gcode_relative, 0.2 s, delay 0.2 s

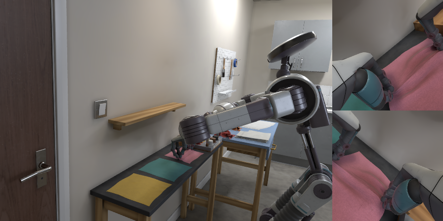R 666 -149 830, 0 1 -100, 99 17 1, 0, tips 20 48 154, 31 58 153, 6 64 155. L 671 53 830, 1 0 -100, -98 18 -1, 0, tips 21 -44 151, 30 -58 153, 6 -55 152. Base. Camera 51 1520 1437, 44 -88 -19, -89 -46 6

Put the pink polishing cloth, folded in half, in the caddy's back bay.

T1 G91 G1 X-0.5 Y-0.5 Z10.5
T2 G91 G1 X0.2 Y0.1 Z10.7
